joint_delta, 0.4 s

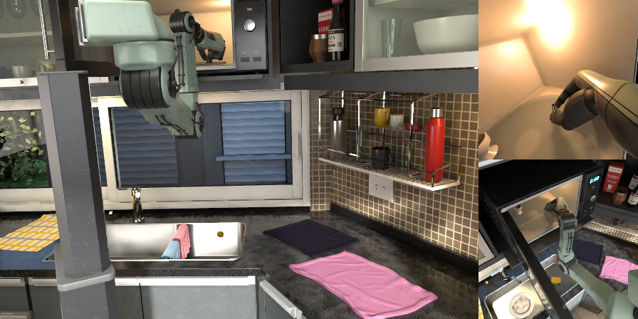R joints -59 64 117 -22 -113 62, 459 536 1634, 18 80 -57, 98 -14 11, 3, tips 20 40 148, 21 71 150, 8 52 89, -13 48 80. Torso joints 826. Camera -159 -1018 1556, 42 89 -20, 90 -43 -4

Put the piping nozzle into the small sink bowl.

R506492526514515521497t501505498i501495498m500500493r500500495
